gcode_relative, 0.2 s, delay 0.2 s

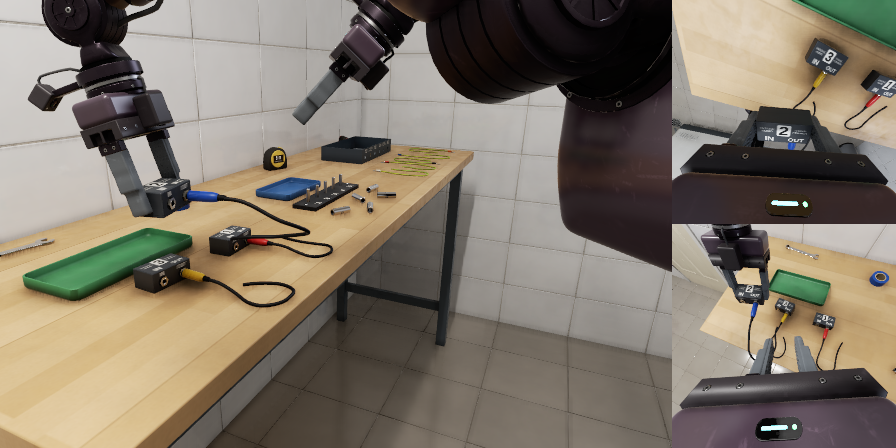R 412 278 247, 21 64 -74, 95 -31 0, 30. L 389 467 153, -14 -26 -96, 86 -50 0, 70. Camera -199 458 301, 89 -33 -31, -34 -94 1

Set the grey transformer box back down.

T1 G91 G1 X0.3 Y-0.2 Z0.0
T2 G91 G1 X-0.5 Y2.0 Z-25.3 A0.0 B0.0 C0.0 S50.0
